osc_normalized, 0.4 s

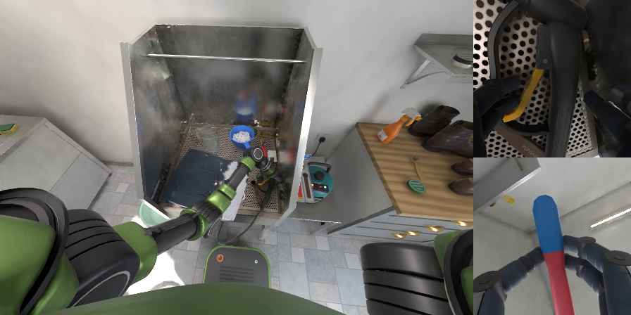R 160 -675 938, 61 -11 78, -24 92 32, 13, tips 0 -14 144, 12 17 146, -12 15 146. L 509 -144 853, -2 -19 -98, -34 -92 18, 71, tips 0 45 145, 12 -43 147, -12 -44 147. Base. Head 5 55. Camera 104 2 1650, 57 5 -82, 9 -100 0

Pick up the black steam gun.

[-0.002, 0.001, 0.001, 0.000, -0.003, -0.002, 1.00, 0.000, 0.000, 0.000, 0.000, 0.000, 0.000, 0.000, 0.000, 0.000, -0.001, -0.002, -0.018, 0.004, -0.010, -0.002, -0.14, 0.000, 0.000, 0.000, 0.000, -0.006, 0.001, 0.000, 0.000, 0.000, 0.000, 0.000, 0.000, 0.000, 0.000]
